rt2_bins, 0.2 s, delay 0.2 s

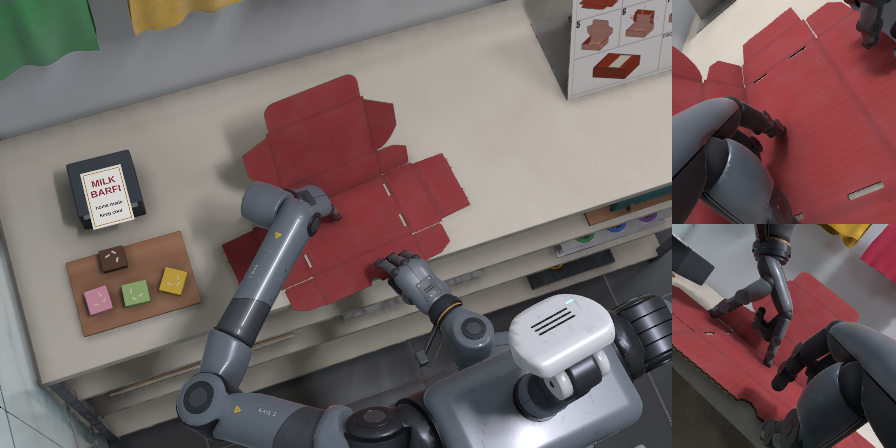R 388 10 23, 58 13 -81, 79 17 59, 16, tips 17 24 124, 25 68 125, 6 44 75, -13 40 67. L 535 108 18, -1 8 -100, -18 98 8, 72, tips 17 13 122, 29 -107 123, 6 -44 75, -13 -40 67. Base. Camera -21 435 1779, 29 -20 -94, -42 -91 6

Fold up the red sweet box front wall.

0 128 128 128 128 128 128 214 128 128 128 128 128 128 128 128 128 128 128 128 128 128 128 128 128 128 105 128 128 128 128 129 128 128 128 128 128 128 128 128 128 128
